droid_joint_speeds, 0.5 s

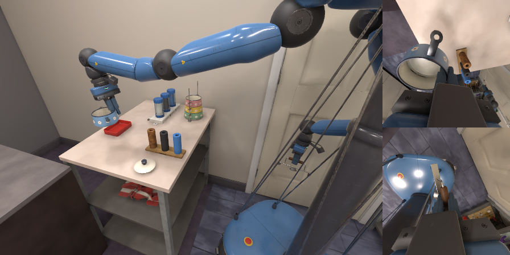R joints -8 -41 108 0 -67 -7, 146 -206 656, 0 0 -100, 26 -96 0, 14. L joints 41 65 33 0 -112 -26, 540 618 1006, -18 -17 -97, 27 -95 11, 7. Torso joints 670. Base. Camera -221 682 1333, 75 -43 -51, -50 -86 -1

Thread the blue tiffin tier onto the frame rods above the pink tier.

[0.00, 0.00, 0.00, 0.00, 0.00, 0.00, 1.00, -0.33, 0.07, 0.01, 0.15, 0.00, 1.03, 1.00, 0.000, 0.000, 0.000, 0.000]
